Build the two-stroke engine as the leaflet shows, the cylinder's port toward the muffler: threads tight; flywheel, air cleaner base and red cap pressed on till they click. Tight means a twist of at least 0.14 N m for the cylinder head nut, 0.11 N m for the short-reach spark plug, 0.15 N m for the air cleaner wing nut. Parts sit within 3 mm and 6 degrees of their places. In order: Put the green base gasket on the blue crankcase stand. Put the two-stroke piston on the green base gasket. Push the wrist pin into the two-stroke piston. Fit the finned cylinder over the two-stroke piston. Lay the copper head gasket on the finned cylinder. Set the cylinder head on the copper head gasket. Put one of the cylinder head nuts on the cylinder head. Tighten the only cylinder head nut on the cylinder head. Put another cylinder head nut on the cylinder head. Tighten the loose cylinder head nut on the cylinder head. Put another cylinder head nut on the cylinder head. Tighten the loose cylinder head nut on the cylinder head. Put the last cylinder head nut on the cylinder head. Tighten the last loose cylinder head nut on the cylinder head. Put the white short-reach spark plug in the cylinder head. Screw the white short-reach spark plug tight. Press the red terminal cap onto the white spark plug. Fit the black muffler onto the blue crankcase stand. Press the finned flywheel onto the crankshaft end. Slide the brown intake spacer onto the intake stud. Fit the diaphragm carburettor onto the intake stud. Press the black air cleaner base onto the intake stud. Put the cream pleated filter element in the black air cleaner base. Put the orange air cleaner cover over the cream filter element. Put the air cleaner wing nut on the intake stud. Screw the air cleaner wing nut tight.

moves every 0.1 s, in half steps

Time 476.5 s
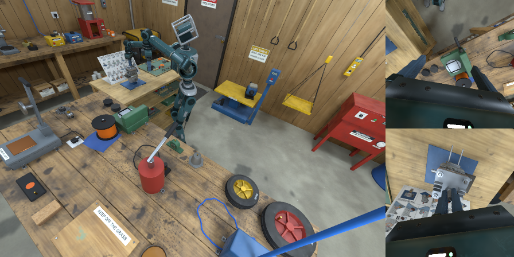C544 R359706678500600500490500401010e411663731 L438641541500600500525500403110e503620527

hold
R500500500500546500500
R500500500500594500500
R500500500500614500500
R501500498500614500500
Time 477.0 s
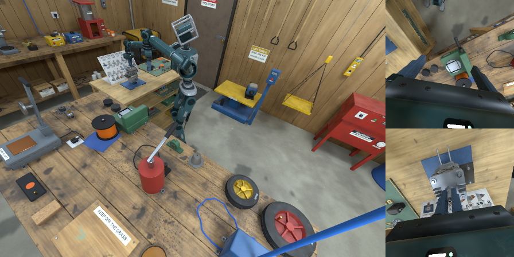C544 R359706678500600501431500427010e411663731 L438641541500600500525500403110e503620527

R501500498498614499500
R501500498498616499500
R501500498500616500500
R501500498498616499500
R500500500498616499500
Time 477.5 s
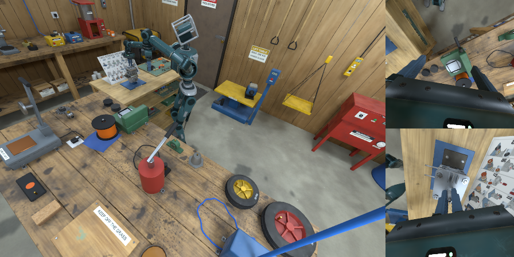C544 R359706679500600500403500525010e411665731 L438641541500600500525500403110e503620527

R500500500498616499500
R500500500498614499500
R501500498498614499500
R501500498498616499500
R500500500498616499500
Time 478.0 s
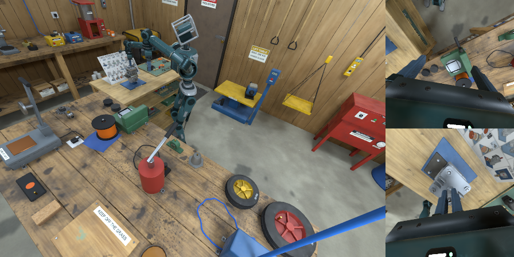C544 R359706678500600500476500597010e411666730 L438641541500600500525500403110e503620527

R500500500498616499500
R500502500498614499500
R500502500498616499500
R500502500498616499500
R500502500498616499500
